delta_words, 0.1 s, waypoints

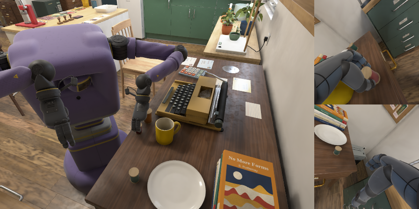R -294 429 396, 0 100 0, 41 0 -91, 83, tips 17 -11 104, 26 92 107, 7 92 107. L -89 580 569, -1 100 0, 11 0 99, 29, tips 17 -16 106, 26 -61 106, 7 -61 106. Camera 1372, 0 62 78, 100 0 0

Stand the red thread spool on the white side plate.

R right 0 tipaway 0 L up 6 tipaway 0 close 16t501490498i500506498m500503499
